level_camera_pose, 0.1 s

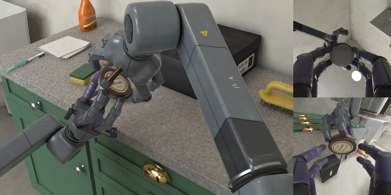R -70 424 752, -25 71 66, -74 -58 34, 93, tips 22 -56 176, 22 56 176, -22 55 176, -22 -55 176. L -96 451 745, 56 -81 -19, 3 -21 98, 52, tips 22 35 175, 22 -37 176, -22 -37 176, -22 36 176. Camera 658, -2 54 84, 100 4 0
R482606438475571566426442534093t500500500i500500500m500500500r500500500 L476613436556419481503479598052t500500500i500500500m500500500r500500500

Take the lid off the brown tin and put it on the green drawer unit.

R482606438467574559422444527092 L476613436556419481503479598037t500479493i500533489m500532489r500467489
